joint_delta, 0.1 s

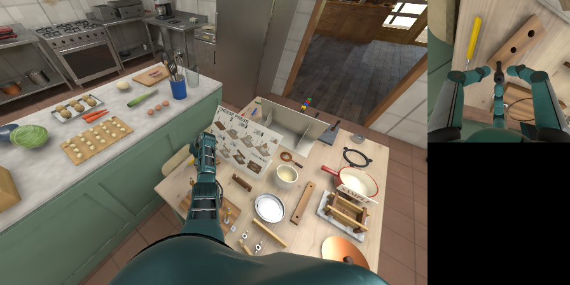R joints 25 38 56 29 -67 131, 602 -187 893, -1 0 -100, -94 -34 1, 36, tips 0 -26 153, 23 13 152, -23 13 153. Torso joints 751. Base. Head -26 49. Camera 100 -34 1643, 59 -29 -75, -43 -90 0

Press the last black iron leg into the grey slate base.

R500499501500501500499t500501500i499500500m501499500 B500500500 E501500
